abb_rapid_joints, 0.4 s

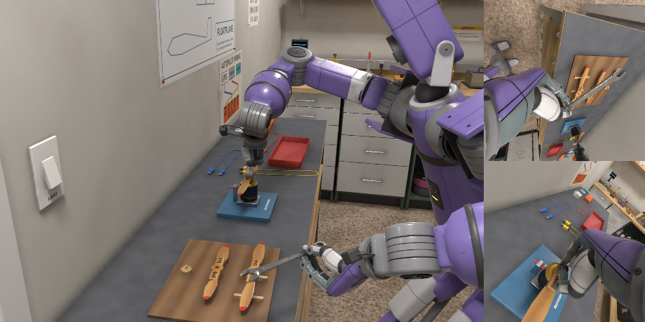R joints 137 41 -119 109 89 -106 163, 459 -250 106, 0 1 -100, -16 -99 -1, 8, tips 18 31 106, 18 63 108, 7 43 74, -10 40 66. L joints 82 98 -72 122 -44 40 -70, 421 243 149, 43 -90 0, 0 0 100, 0, tips 16 -40 124, 24 -54 125, 6 -53 124, -10 -38 58. Torso joints 418. Base. Camera 623 916 583, -11 -93 -35, -99 12 1
T_ROB_R: MoveAbsJ [136.6,40.7,-118.7,109.0,88.6,-105.8,162.6], vmax, fine, tool0;
T_ROB_R: g_MoveTo 7.7;
T_ROB_R: Set_thumb [18.0,30.6,105.9];
T_ROB_R: Set_index [18.0,63.4,108.1];
T_ROB_R: Set_middle [6.7,43.3,73.8];
T_ROB_R: Set_ring [-10.0,40.1,66.4];
T_ROB_L: MoveAbsJ [82.0,97.7,-71.6,121.9,-43.8,39.8,-69.5], vmax, fine, tool0;
T_ROB_L: g_MoveTo 0.0;
T_ROB_L: Set_thumb [16.1,-39.6,124.1];
T_ROB_L: Set_index [24.0,-53.7,125.1];
T_ROB_L: Set_middle [5.6,-52.7,124.3];
T_ROB_L: Set_ring [-9.9,-38.1,58.4];
Set_torso [418.4];
Set_base [0.0,0.0,0.0];

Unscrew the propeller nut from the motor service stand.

T_ROB_R: MoveAbsJ [136.5,40.7,-118.7,109.0,88.6,-105.8,163.0], vmax, fine, tool0;
T_ROB_R: g_MoveTo 1.6;
T_ROB_R: Set_thumb [17.0,35.6,106.9];
T_ROB_R: Set_index [18.0,58.4,108.1];
T_ROB_R: Set_middle [6.6,43.3,73.5];
T_ROB_R: Set_ring [-9.9,40.1,66.0];
T_ROB_L: Set_thumb [18.0,-64.2,113.2];
T_ROB_L: Set_index [20.7,-42.0,120.1];
T_ROB_L: Set_middle [5.1,-41.7,118.1];
T_ROB_L: Set_ring [-9.9,-38.0,58.4];
Set_base [0.0,-0.1,0.0];
